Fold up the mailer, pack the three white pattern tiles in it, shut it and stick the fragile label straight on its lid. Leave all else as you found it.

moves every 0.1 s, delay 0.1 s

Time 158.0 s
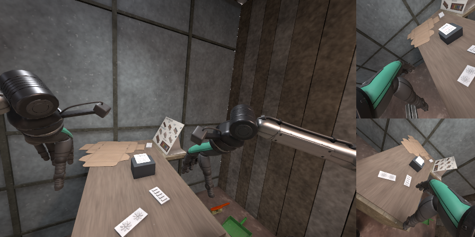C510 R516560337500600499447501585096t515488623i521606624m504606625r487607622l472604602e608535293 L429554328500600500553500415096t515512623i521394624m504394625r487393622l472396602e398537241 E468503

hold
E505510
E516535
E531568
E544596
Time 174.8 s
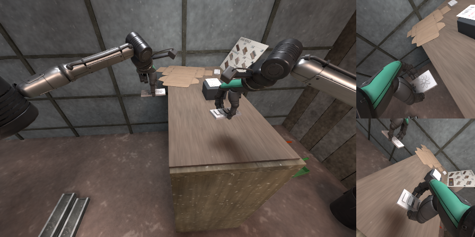C539 R537568343499600502471498596041t515514624i524571625m507571626r490543556l478542551e609544267 L471569385500600502512502401043t515488624i524429626m507430625r490457556l478458551e415533298 E506532

B506544417
B506544415
B507544416
B507542418
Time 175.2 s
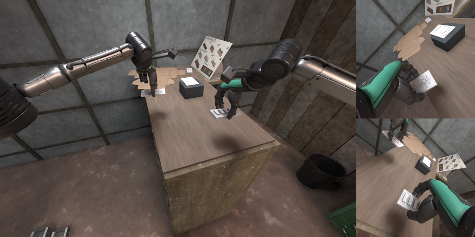C539 R537568343500600502471498596041t515514624i524571625m507571626r490543556l478542551e609544267 L471569385500600502512502401043t515488624i524429626m507430625r490457556l478458551e415533298 E506532

B506541421
B505539425
B505536430
B504532437
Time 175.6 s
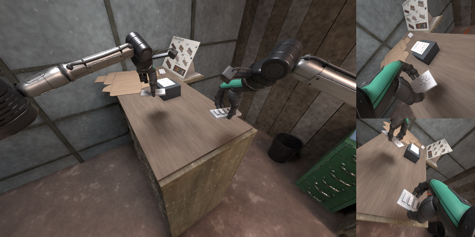C539 R537568343499600502471498596041t515514624i524571625m507571626r490543556l478542551e609544267 L471570385500600502512502401043t515488624i524429626m507430625r490457556l478458551e415533298 E506532

B504529445
B503525453
B502520462
B501514472
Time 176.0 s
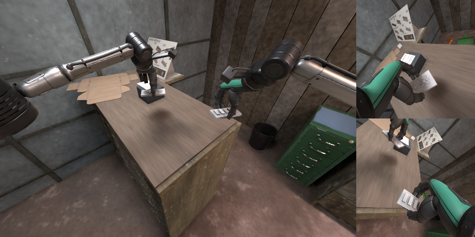C539 R537568343500600502471498596041t515514624i524571625m507571626r490543556l478542551e609544267 L471570385500600502512502401043t515488624i524429626m507430625r490457556l478458551e415533298 E506532

B501509483
B500504492
hold
Rt499518497 B500501499
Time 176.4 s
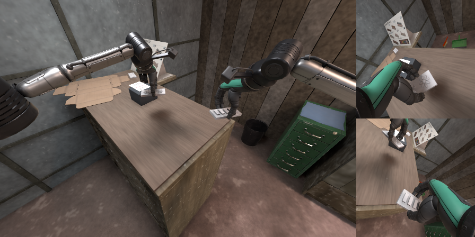C539 R537568343500600502471498596041t515514624i524571625m507571626r490543556l478542551e609544267 L471570385500600502512502401043t515488624i524429626m507430625r490457556l478458551e415533298 E506532

B500503498
B500504496
B500505495
B500506494
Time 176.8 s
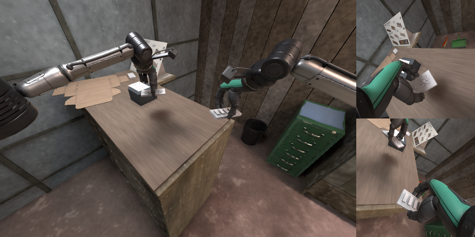C539 R537568343499600502471498596041t515514624i524571625m507571626r490543556l478542551e609544267 L471570385500600502512502401043t515488624i524429626m507430625r490457556l478458551e415533298 E506532

B500507493
B500508492
B500509491
B500510491
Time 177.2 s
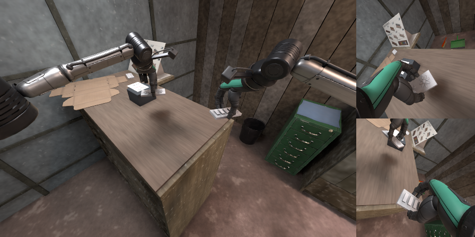C539 R537568343499600502471498596041t515514624i524571625m507571626r490543556l478542551e609544267 L471570385500600502512502401043t515488624i524429626m507430625r490457556l478458551e414533298 E506532

B500510490
B500510489
B500511489
B500511489
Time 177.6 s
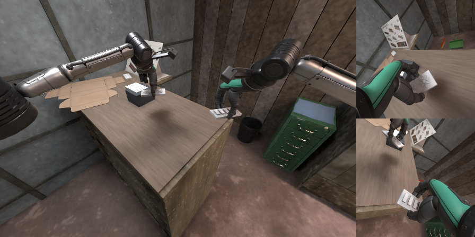C539 R537568343500600502471498596041t515514624i524571625m507571626r490543556l478542551e609544267 L471570385500600502512502401043t515488624i524429626m507430625r490457556l478458551e415533298 E506532

B500511489
B500511489
B500511489
B500511489
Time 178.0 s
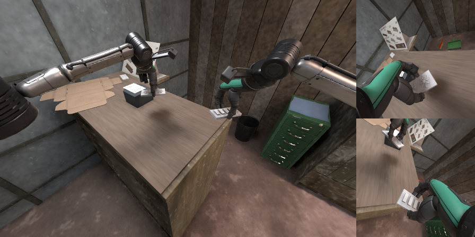C539 R537568343500600502471498596041t515514624i524571625m507571626r490543556l478542551e609544267 L471570385500600502512502401043t515488624i524429626m507430625r490457556l478458551e415533298 E506532

B500510490
B500510491
B500509491
B500508491
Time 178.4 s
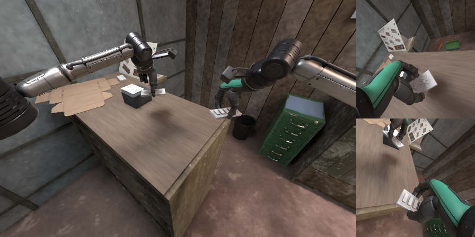C539 R537568343500600502471498596041t515514624i524571625m507571626r490543556l478542551e609544267 L471570385500600502512502401043t515488624i524429626m507430625r490457556l478458551e415533298 E506532

B500507492
B500507494
B500506495
B500504496
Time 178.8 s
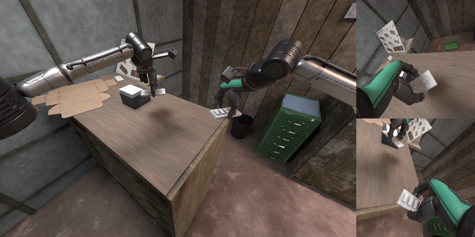C539 R537568343499600502471498596041t515514624i524571625m507571626r490543556l478542551e609544267 L471570385500600502512502401043t515488624i524429626m507430625r490457556l478458551e415533298 E506532

B500503497
B500502498
hold
hold
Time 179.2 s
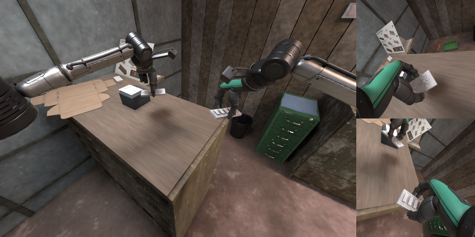C539 R537568343500600502471498596041t515514624i524571625m507571626r490543556l478542551e609544267 L471570385500600502512502401043t515488624i524429626m507430625r490457556l478458551e415533298 E506532

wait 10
Lt500480497i498509498m500508498
hold
hold
hold
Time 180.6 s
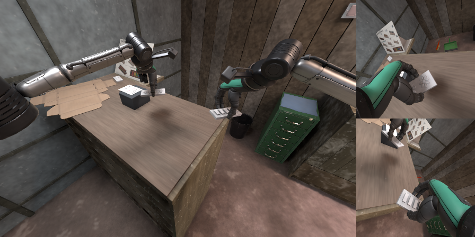C539 R537568343500600502471498596041t515514624i524571625m507571626r490543556l478542551e609544267 L471570385500600502512502401043t514488624i523429626m507429626r490457556l478458551e415533298 E506532

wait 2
Lt502481498 B500501499
B500502495
Rt499518498m499485494 B501503492
B501503492
